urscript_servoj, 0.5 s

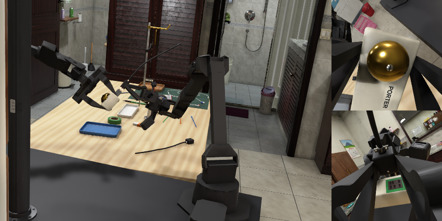R joints 32 24 111 114 96 63, 328 -83 1073, -30 88 37, 85 42 -31, 24. L joints 59 12 99 68 33 37, 250 -50 1034, -7 -87 -49, -47 46 -75, 55. Camera -1058 -555 1447, 93 22 -29, 26 -96 10
servoj([0.5627, 0.4221, 1.9304, 1.9954, 1.6791, 1.1054]) # right
rq_move(163) # right
servoj([1.0327, 0.2076, 1.7301, 1.1888, 0.5812, 0.6452]) # left
rq_move(41) # left

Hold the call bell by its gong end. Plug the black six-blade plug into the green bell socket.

servoj([0.5881, 0.4443, 1.9474, 2.0014, 1.6701, 1.0646]) # right
rq_move(201) # right
rq_move(80) # left
